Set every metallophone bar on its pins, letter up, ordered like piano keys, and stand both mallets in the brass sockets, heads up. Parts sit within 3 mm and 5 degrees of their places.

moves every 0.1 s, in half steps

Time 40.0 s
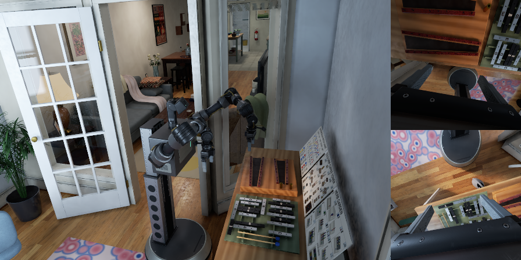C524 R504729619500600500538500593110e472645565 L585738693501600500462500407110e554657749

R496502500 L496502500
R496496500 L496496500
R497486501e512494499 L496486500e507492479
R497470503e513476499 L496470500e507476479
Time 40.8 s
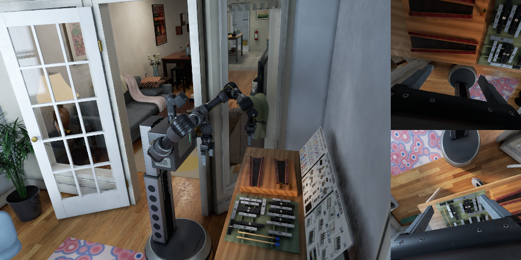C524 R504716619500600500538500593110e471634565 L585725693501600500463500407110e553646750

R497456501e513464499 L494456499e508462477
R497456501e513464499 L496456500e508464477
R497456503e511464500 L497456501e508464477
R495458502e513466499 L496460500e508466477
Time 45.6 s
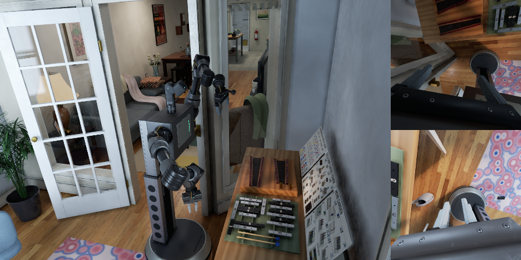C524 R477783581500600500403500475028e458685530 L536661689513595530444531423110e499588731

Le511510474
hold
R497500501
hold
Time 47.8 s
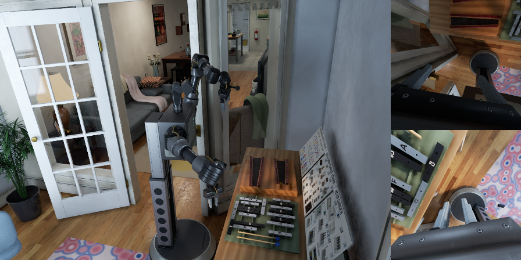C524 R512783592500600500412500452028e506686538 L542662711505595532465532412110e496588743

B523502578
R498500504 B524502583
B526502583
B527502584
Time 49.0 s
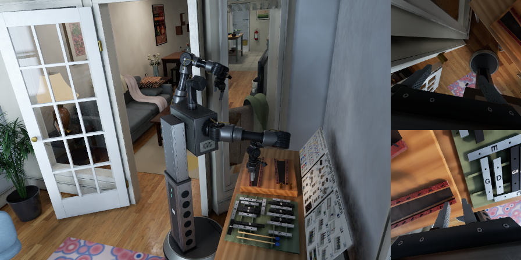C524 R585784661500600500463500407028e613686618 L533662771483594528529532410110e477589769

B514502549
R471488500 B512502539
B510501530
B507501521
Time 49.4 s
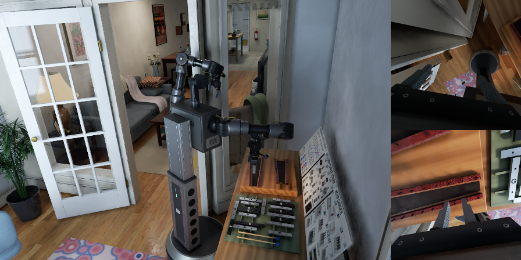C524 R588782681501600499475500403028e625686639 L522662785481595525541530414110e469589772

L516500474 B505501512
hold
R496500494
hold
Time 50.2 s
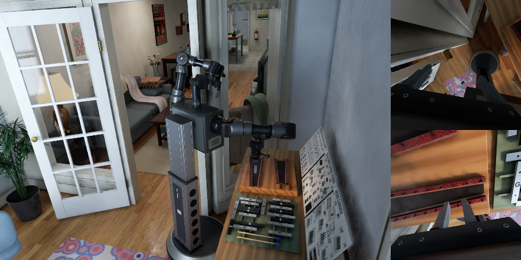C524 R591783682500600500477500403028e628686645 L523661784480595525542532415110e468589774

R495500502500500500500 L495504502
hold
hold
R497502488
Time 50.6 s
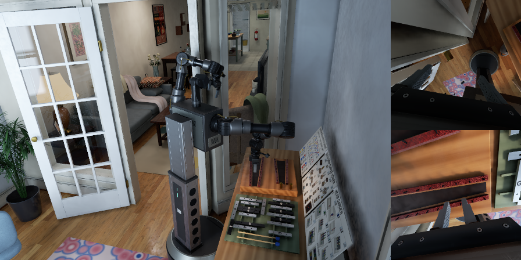C524 R591783683500600500477500403028e627686642 L523662786480595524542531415110e469589772

R498504479 L501500483 B500500500
R494504460 L498502495
R491504437500502500500
R494508412500504500500
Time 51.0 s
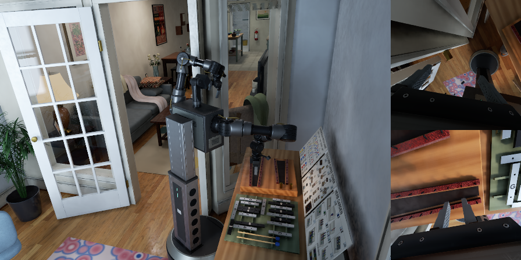C524 R591784675500600501477501403028e626687634 L524661784479595525542532415110e469589772

R499510394500506500500
R498512383
R490512380501504498500
R480514379501504498500
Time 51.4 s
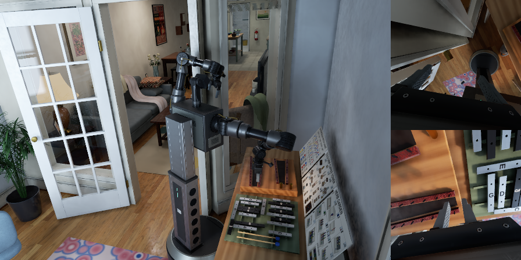C524 R590785654500600501474500404028e612687602 L523662785479595525542531415110e469589771

R466512384500504500500
R453512394500504500500
R439520416500504500500
R426536456
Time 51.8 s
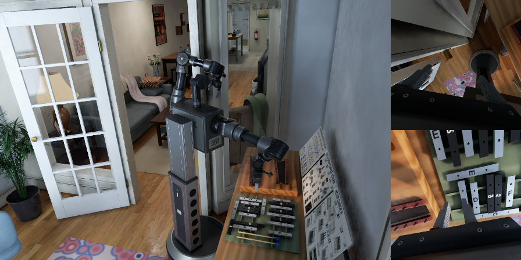C524 R582788632500600501470501404028e593684580 L524661782480594526542532415110e468589773

R426552489
R454560510
R481554518
R494530519e497506501
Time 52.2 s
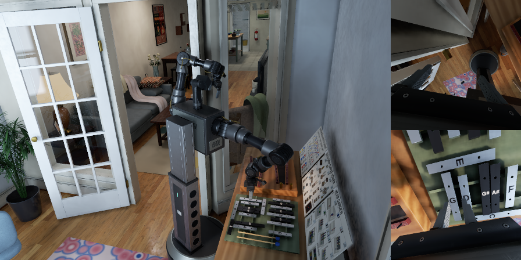C524 R573800629500600501470501404028e600690588 L524661783479595525542532415110e467590777

Re481494483
hold
hold
hold
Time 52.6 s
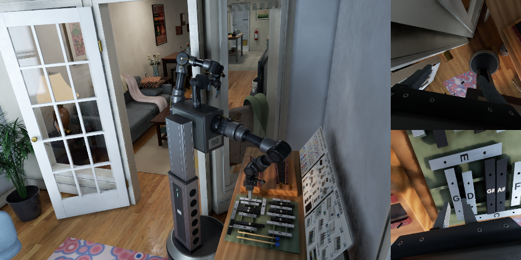C524 R573800632500600500470500404028e599690587 L523662787480595524542531415110e468589775

hold
hold
hold
hold
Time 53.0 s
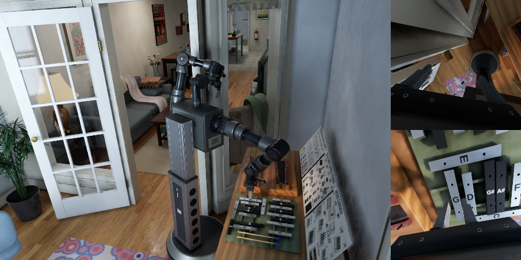C524 R573800631500600500470500405028e597688585 L523662785480595525542531415110e468589772

hold
hold
hold
hold
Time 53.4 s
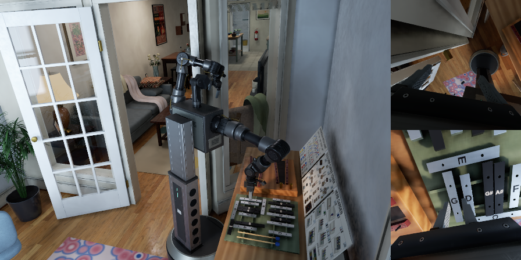C524 R573801629500600501470501405028e597688585 L524661783480595525542532415110e468589772

hold
hold
hold
hold
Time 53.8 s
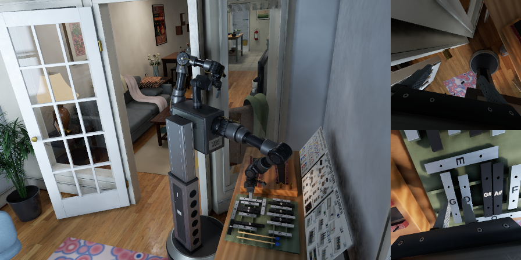C524 R573801628500600502470502405028e599690587 L524661782479594526542532415110e468589775

hold
hold
hold
hold
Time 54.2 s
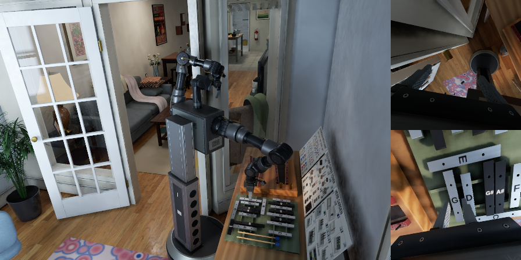C524 R573801630500600501471501404028e600691588 L523662785480595524542531415110e467590777

hold
hold
hold
hold
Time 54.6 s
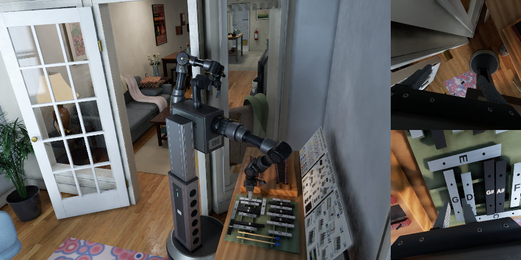C524 R573801630500600501470501404028e599690587 L523662785480595525542531415110e468589775

hold
R498516499
R498528499498502499500
R498532504
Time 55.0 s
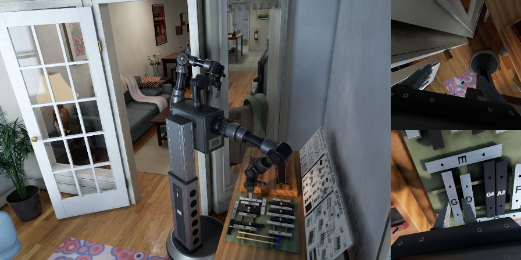C524 R573803629500600501470501405028e600691588 L523661783480595525542532415110e468589775

R498524505
R497518507e492508494
R495520506e493506492
R495526506e494508495
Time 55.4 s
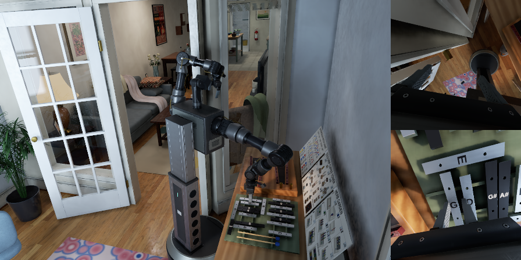C524 R573806629501600500470500405028e601694590 L523662784480595525542532415110e467589777

R495530506502500501484
hold
hold
hold
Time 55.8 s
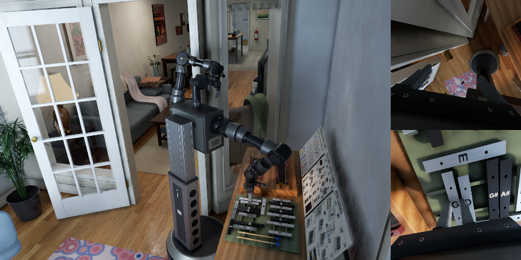C524 R573806630501600500470500405018e601694589 L523662786480595524542531415110e468589776

hold
hold
R502526495
R501498494
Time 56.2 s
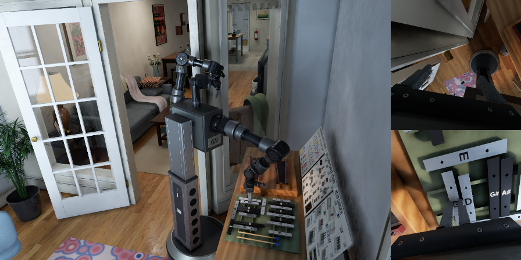C524 R573806631500600499470499405012e599693587 L523662786480595525542531415110e468589772

R503466493
R507424490
R517404492
R545418492
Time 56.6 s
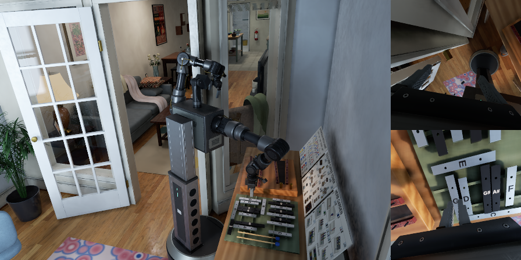C524 R576794629500600501469501405012e593683581 L524661783479594526542532415110e468589771

R578444498
R584466538497498501500
R566476589
R539484627
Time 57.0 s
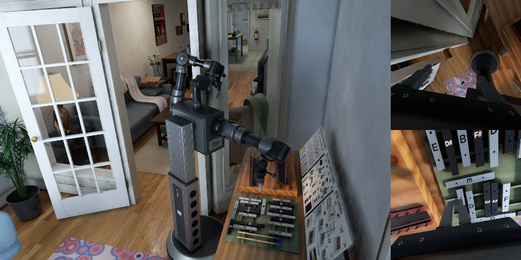C524 R590786632500600502470502405012e596683584 L524661781479594526542532415110e467590776

R518490642496498500500
R497494639e581548608
R484498629498498499500e570538612
R473500619500498500500e562522622
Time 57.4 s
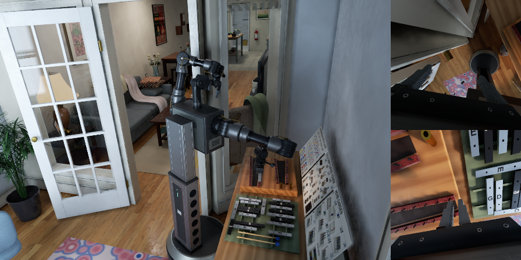C524 R593784659500600500471500404012e616695610 L523662786480595524542531415110e467590777

R465502612e556504635
R477502606500498500500e550480643
R494500602500496500500e538464640
R512500600e524468623
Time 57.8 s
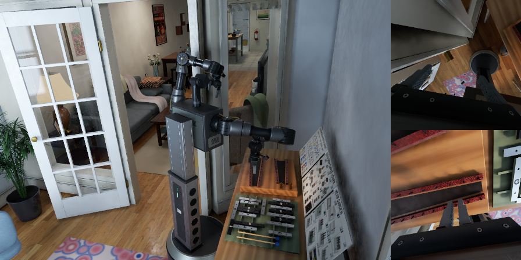C524 R589785683500600500473499404012e626694639 L523662787480595524542531415110e469589772

R524500603503498499500e514478605
R532500611503498499500e505488596
R530502614e500492594
R527512611500498500500
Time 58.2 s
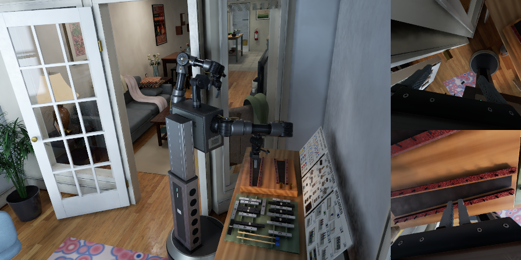C524 R596785703500600501474501403012e628690659 L524661783479594526542532415110e469589771

R521524599500498500500
R513538565
R505544528
R500534500
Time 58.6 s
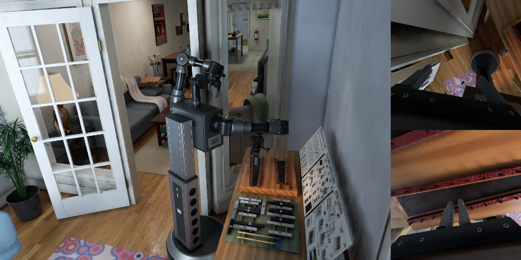C524 R600791718499600500475500403012e626694669 L523662786480595525542531415110e468589771

hold
R499502497
hold
hold
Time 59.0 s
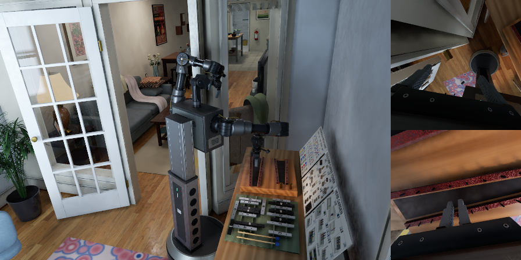C524 R600793717500600501475501403012e626695669 L523661784480595525542532415110e468589771

hold
hold
R497500497
R496500498
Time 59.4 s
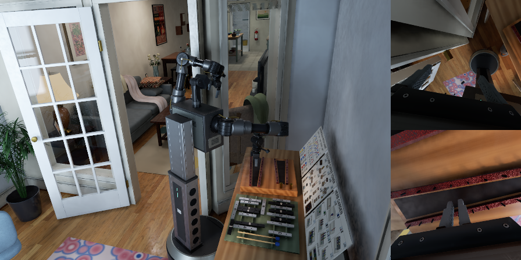C524 R600793718500600501475501403012e626695669 L523661784480595525542532415110e468589771

hold
hold
hold
R496500498
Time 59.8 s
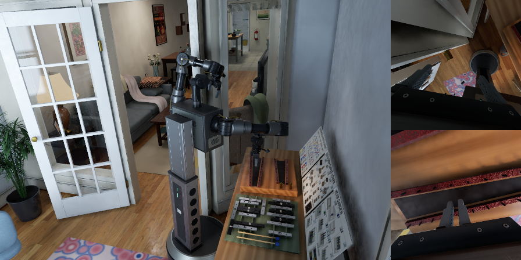C524 R600793718500600501475501403012e626695670 L523662785480595525542532415110e468589771

hold
hold
hold
hold
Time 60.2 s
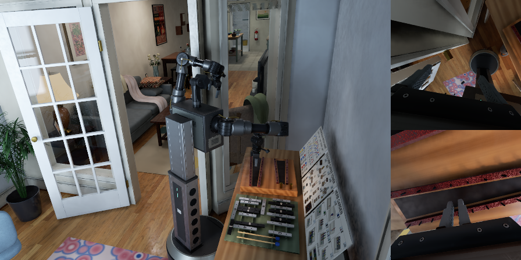C524 R600793718500600501475501403012e626695670 L523661784480595525542532415110e468589771

hold
R496500498500498500516 L502492490501506494500
L508482482499514488500
L513472475498518484500
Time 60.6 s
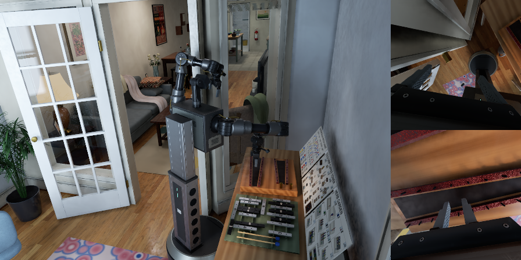C524 R600793718499600501476501403028e626695669 L525659783486596526539529413110e466588771

L513468471498520484500
L514462469499522482500
R498502499 L516458465498524479500
L515454463497526477500e490500522
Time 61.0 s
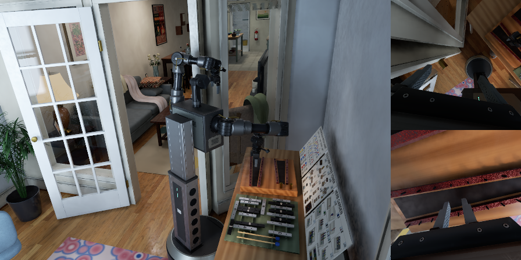C524 R600793718499600501476501403028e626695669 L529651776502597526528524407110e460587769

L513452457495526476500e495502531
L509448456495526476500e496504533
L508444453495528476500e496506529
L504438447494530475500e495506531
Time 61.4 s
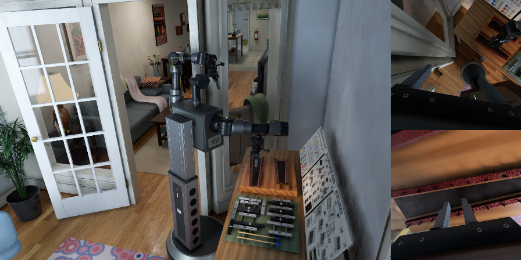C524 R600793718499600501476501403028e626695669 L531639768522595521514518403110e454587774

L500434445492530474500e492508532
L493430442493530473500e490508533
L489428442491532472500e487510534
L482424442488532473500e486510535
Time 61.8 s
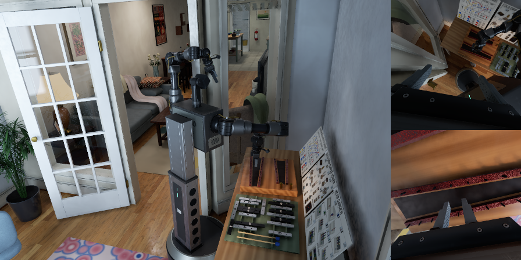C524 R600793718499600501476501403028e626695669 L530625757543590509495512401110e448588779

L475422443485532474500e485512537
L467420446485532474500e485512539
L460418447485534474500
L452416450483534475500
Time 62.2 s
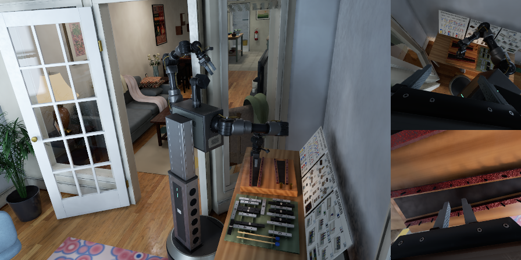C524 R600793718499600501476501403028e626695669 L524608746558581489474505403110e441590784

L445414456481534474500
L439414464478534475500
R496496498 L432414472476534476500
R496474494 L427416483475532478500
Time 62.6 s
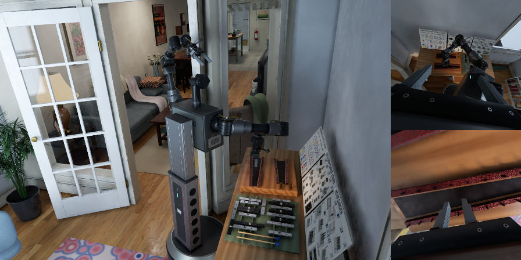C524 R600792718499600501476501403028e626695669 L512591740565567463453497412110e434594792

R493452482 L422418489475534478500
R483456451500502500500 L415418499472534479500
R472476415 L411420508472534479500
R466494395498502499500 L410424521471534481500
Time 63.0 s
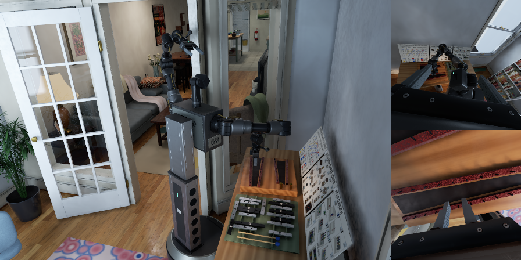C524 R596785707499600501475501403028e628691662 L496574741562549438434490426110e431601802

R467502389498502499500e503504425 L408428529471534481500
R466506390500502500500e499504419 L408432544471534482500
R466508390500504500500 L407438557470534484500
R470506390 L406444568470532484500
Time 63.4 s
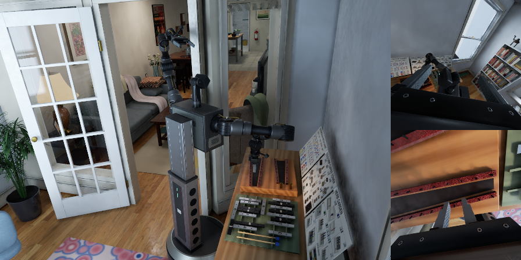C524 R590785685500600501473501404028e627692645 L478561750550527418417486445110e430609813

R480506388 L407452575470532484500
R495506388500502500500 L409460580472530483500
R509508388 L413466586472530485500
R509506386498502499500 L416474590472528485500
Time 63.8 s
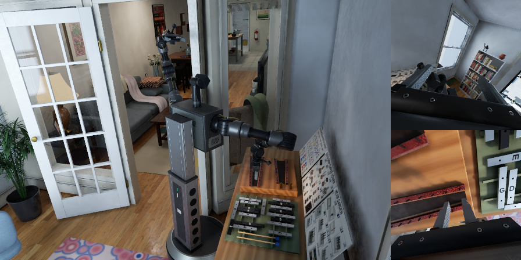C524 R590786663500600501472501404028e620692618 L461552768534505406407487466110e432618824

R502506387498502499500 L421480594473528486500e525556551
R489506388500502500500 L424490597474526484500
R479506390500502500500 L426498601476524485500
R465506392500502500500 L431504596478522486500
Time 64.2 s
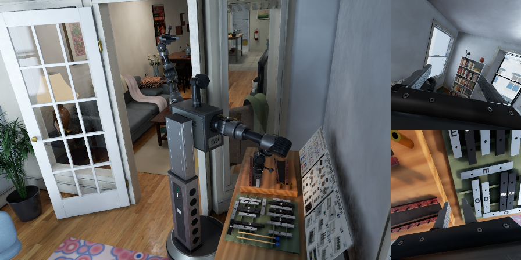C524 R588787642500600500471500404028e603687590 L447550788517486403402493484110e435628832

R452512402500502500500 L437508592480522487500
R433526435 L444512587480520487500
R424542470 L450516583481518489500
R442558494 L457520577483516490500
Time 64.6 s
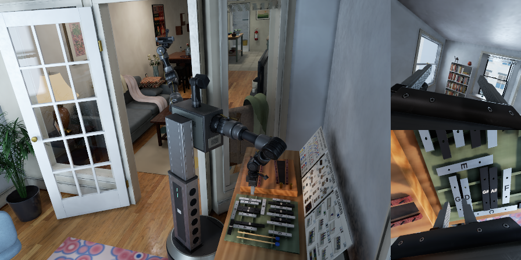C524 R575792630500600500470500405028e592683580 L436552805503472404400500497110e436635837

R470562498 L463520567486514492500
R487544499 L477514538492508494500
hold
hold
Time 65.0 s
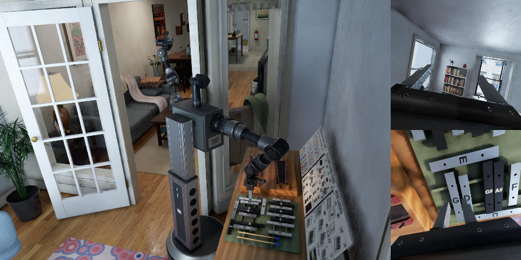C524 R573799631500600500470500405028e596687584 L433554813498467406400503501110e437638838

L494502489
R496504498
R496512500502500501472
R490524502
